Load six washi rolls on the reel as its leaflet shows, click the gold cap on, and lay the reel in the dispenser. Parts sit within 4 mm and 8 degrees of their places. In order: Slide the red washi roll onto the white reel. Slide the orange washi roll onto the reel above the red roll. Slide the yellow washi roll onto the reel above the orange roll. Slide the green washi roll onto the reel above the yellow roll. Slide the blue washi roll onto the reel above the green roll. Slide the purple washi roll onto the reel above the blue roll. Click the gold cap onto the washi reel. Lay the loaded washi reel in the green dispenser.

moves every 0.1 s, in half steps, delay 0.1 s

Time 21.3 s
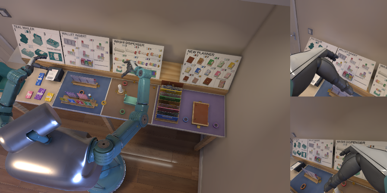C564 R463771439424564507509500600072t515488623i516605624m506544574e491762343 L336754439571557540549500413096t515512623i521394624m504394625e281769347

R500536500e496542502 L502534501e509544505
R500544500e499548502 L502542501e508548502
R500552500e497552501 L500552500e505554499
R499552502e499552502 L500554500e505554499
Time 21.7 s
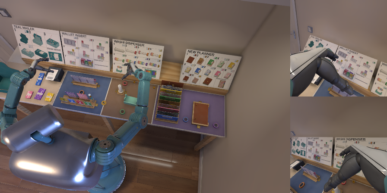C564 R463779439424564507509500600072t515488623i516605624m506544574e490770343 L336762440571557540549500413096t515512623i521394624m504394625e283777347

R499546502e501550503 L499548502e503550502
R500546500e501550503 L499546502e502548504
R502544501e501550503 L500542500e502546504
R500544500e502548504 L500542500e502546504
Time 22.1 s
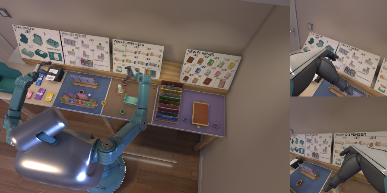C564 R463789439424564507509500600072t515488623i516605624m506544574e490781344 L336773440571557540549500413096t515512623i521394624m504394625e284788347

R500540500e502548504 L500540500e501546505
R500544500e503550502 L500544500e501546505
R500546500e502550504 L500546500e502548504
R500544500e503550502 L500544500e502546504
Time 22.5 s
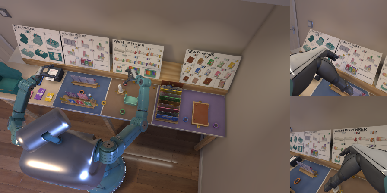C564 R463798439424564507509500600072t515488623i516605624m506544574e491791344 L336781440571557540549500413096t515512623i521394624m504394625e284798348

R500540500e504548505 L500540500e500544507
R500540500e504550505 L500540500e500546507
R502544501e504552505 L500544500e503548506
R500544500e505552503 L502544501e503548506
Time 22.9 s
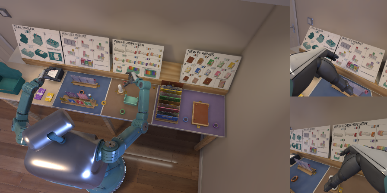C564 R463807439424564507509500600072t515488623i516605624m506544574e491802345 L336790440571557540549500413096t515512623i521394624m504394625e284808349

R500546500e505552503 L500546500e501548505
R500546500e505552503 L500546500e501548505
R500544500e504552505 L500546500e501550505
R500542500e504552505 L500544500e503548506
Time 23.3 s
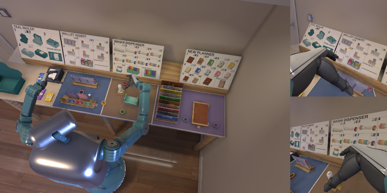C564 R463817439424564507509500600072t515488623i516605624m506544574e492813345 L336800440571557540549500413096t515512623i521394624m504394625e285818349

R500542500e505550503 L500540500e503548506
R498540499e507550504 L500540500e503546506
R499534497e507548504 L501536498e501544510
R501526498e508544507 L499528497e499540513
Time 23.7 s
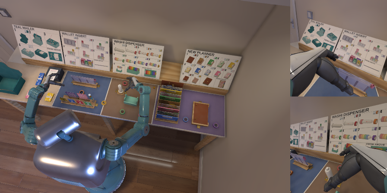C564 R462825439424564507509500600072t515488623i516605624m506544574e494824346 L336809440571557540549500413096t515512623i521394624m504394625e285828351

R500516500e506528506 L498514499e500528512
R500506500 Le503512506
hold
L501502498
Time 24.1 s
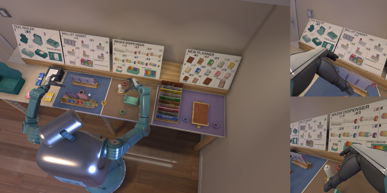C564 R463827439424564507509500600072t515488623i516605624m506544574e495830347 L336811440571557540549500413096t515512623i521394624m504394625e285834353

R500504500
hold
hold
R500512507500506500500t500505501i500495501
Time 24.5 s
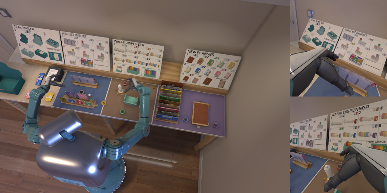C564 R463828439424564507509500600072t515488623i516605624m506544574e495830347 L336811439571557540549500413096t515512623i521394624m504394625e285834352

R502526517500514500500t500511501i499489501
R501546531500524500500t500512501i500489501
R501560538500532500500t500513500i500488500
R502570545500538500500t500512500i500487500
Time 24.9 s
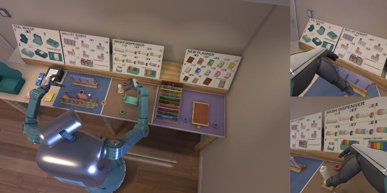C564 R463834444425564516521500598055t515499624i515594625m506544574e493832346 L336811439571557540549500413096t515512623i521394624m504394625e285834352

R501572547500540500500t500513500i500487500
R501570547500540500500t500505500i500495500
R500566544500536500500t501514499i501487499m500500498
R501552535501528498500t500503500i500497500m500499500
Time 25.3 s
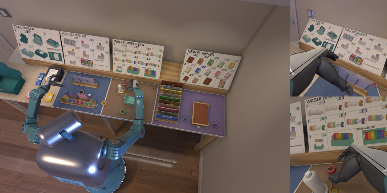C564 R463849454432564536547500588036t515511624i515581625m506544574e486838345 L336811439571557540549500413096t515512623i521394624m504394625e285834352

R500536523501520498500t499500500i500498500
R500518512500512500500t499498500i499504500m500500501
hold
hold
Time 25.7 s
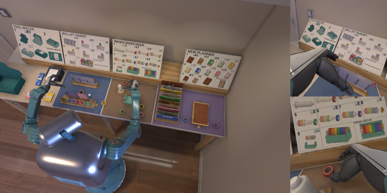C564 R464855459437564544558500582031t515515624i515578625m506543574e479841346 L336811439571557540549500413096t515512623i521394624m504394625e285834352

hold
R492512507
R480524514
R470534520501500498500
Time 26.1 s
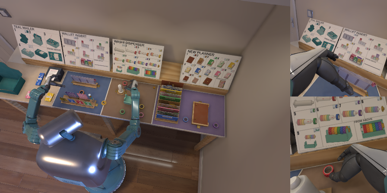C564 R463857460437564544558500582031t515515624i515579625m506544574e479841346 L336811439571557540549500413096t515512623i521394624m504394625e285834352

R465538524e488492516
R468536523e499486518
R478528517t500503500i500498500e503486515
R488516509t500505500i500495500e499492509
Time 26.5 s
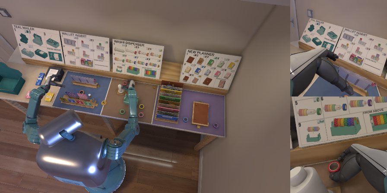C564 R456864464438565544558500582031t515515624i515579625m506544574e476839350 L336811439571557540549500413096t515512623i521394624m504394625e285834352

R494508503e500496504
Rt500504500i500496500
Rt500503500i500496500
Rt500499500i500500501
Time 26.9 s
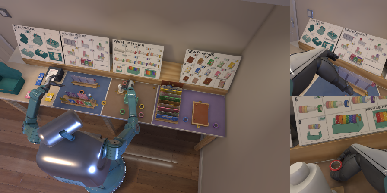C564 R455865465438564544558500582024t515520624i515575625m506544574e476838351 L336811439571557540549500413096t515512623i521394624m504394625e285834352

Rt501506499i501494499m500500499
Rt501513498i502487498m500500497
R501494498t501518496i502483496
R502478497m500500497
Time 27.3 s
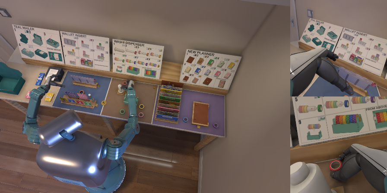C564 R455865465438564544558500582022t515521624i516573625m506544572e476838351 L336811439571557540549500413096t515512623i521394624m504394625e285834352

R504456493t501518496i501482496m500500497
R505432487m500500497
R506412482m500500497
R501402478m500500497
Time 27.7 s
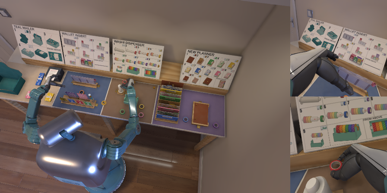C564 R456855463438564545558499582021t515522624i515572625m506544569e478838350 L336811439571557540549500413096t515512623i521394624m504394625e285834352

R494404471
R484418463499500502500t502518496i503483496m500500497
R473440452
R465466441
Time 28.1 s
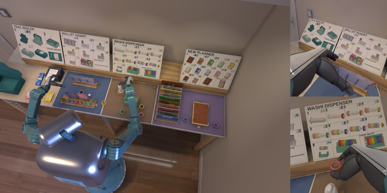C564 R454836456438564545558500581021t515522624i515572625m506544565e482837349 L336811439571557540549500413096t515512623i521394624m504394625e285834352

R467486442m500501498
R474502453e506518473
R485508470
hold
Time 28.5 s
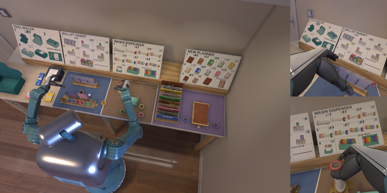C564 R448834445438564545558500581021t515522624i515572625m506545563e482841344 L336811439571557540549500413096t515512623i521394624m504394625e285834352

R497502498
hold
hold
R500512500
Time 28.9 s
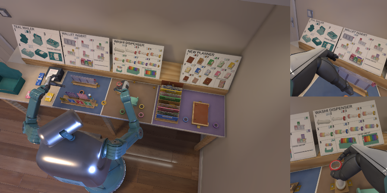C564 R447834444437564544558500581021t515522624i515572625m506545563e482842343 L336811439571557540549500413096t515512623i521394624m504394625e285834352

R500524500
R500530500
R500534500
R501546498
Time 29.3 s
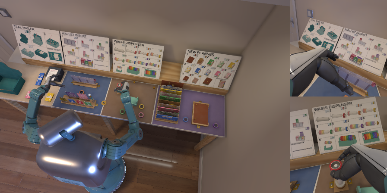C564 R447839444437564544558500582021t515522624i515572625m506545563e482843341 L336811439571557540549500413096t515512623i521394624m504394625e285834352

R501562498
R500574500
R500576500
R500562500
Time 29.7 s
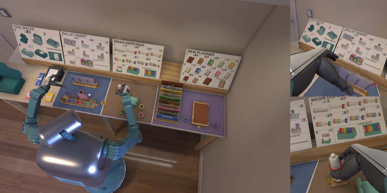C564 R447850444437564544558500582022t515522624i515572625m506545563e481847337 L336811439571557540549500413096t515512623i521394624m504394625e285834352

R501544498t501514497i501487497
R500526500t500505499i500495499
R500512500t500499500i500501500
Rt500499500
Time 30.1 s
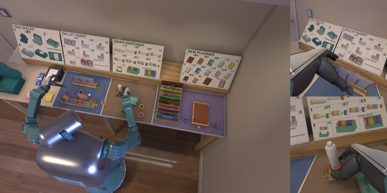C564 R447860444437564544558500582023t515521624i515574625m506545563e479849334 L336811439571557540549500413096t515512623i521394624m504394625e285834352

Rt500498500i500501500
Rt500498500i500502500
Rt500494500i500505500m500500502
Ri500505500m500499506
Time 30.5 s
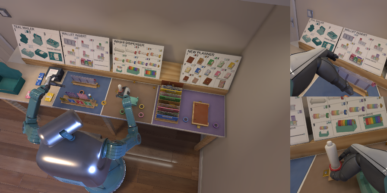C564 R447860444437564544558500582027t515518624i515576625m506545563e479849333 L336811439571557540549500413096t515512623i521394624m504394625e285834352

hold
Rm500500506
Rm500500506 Lm500501500
Li498500500m500515500
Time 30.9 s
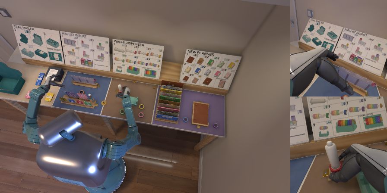C564 R447860444437564544558500582033t515514624i515580625m506544570e479849333 L336811439571557540549500413096t515512623i521394624m504394625e285834352

Li496500500m500547485
Rm500500501 Li495500500m501555465
Lm502542453
Li498500500m502518464
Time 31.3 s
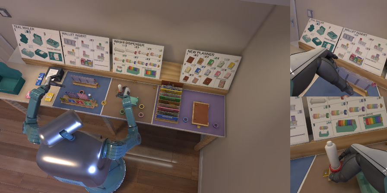C564 R447860444437564544558500582033t515514624i515580625m506544574e479849333 L336811439571557540549500413076t515512623i517395624m505447601e285834352

hold
hold
hold
R504488498 L502508501499506502500t500495501i500505501
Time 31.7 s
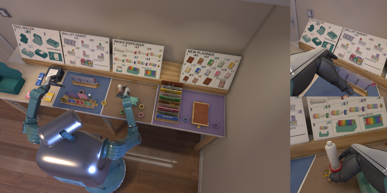C564 R447860444437564544558500582033t515514624i515580625m506544574e479849333 L336811439571557540549500413072t515512623i516395624m506456575e285834352

R510476494 L504518505501512503500t500489501i500511501
R518460485 L510530510501522505500t500487501i500511501
R528450472 L515540513500530507500t500487500i500512500
R538450455e547490474 L517544514499534509500t500488500i500513500
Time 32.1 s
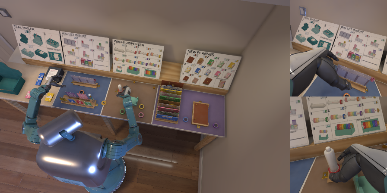C564 R450854442437564544558500581033t515514624i515580625m506544574e481848333 L337816441574559532539502408054t515500624i516406625m506457575e285834351

R546456441 L516544516498536511500i499507500
R547464439 L518542517500538512500t500490500i500509500m500500499
R542472443 L518542517501538510500t500498500i500503500
R531478458 L518544517501538510500t500497500i500504500
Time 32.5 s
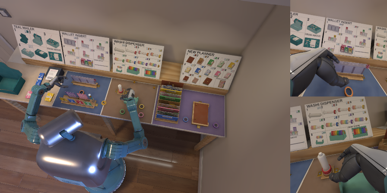C564 R459846430438564545558500581033t515514624i515580625m506544574e491847325 L341825443575565512513503401036t515488624i515418625m506457574e284832354

R521484473 L518544517501536510500t501487499i501514499m500500498
R510490487 L520550514501536510500t500499500i500501500m500500501
L521556512500538512500t500501500m500500501
L521562512500538512500
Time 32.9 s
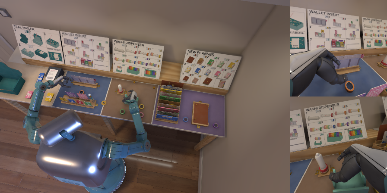C564 R463843425437564544558500581033t515514624i515580625m506544574e496845320 L345836445571570492485503401027t516483624i516425625m506457574e287831360

L521564512500538512500
L518562508499536509500
L517556507499532509500
L513542505500526507500
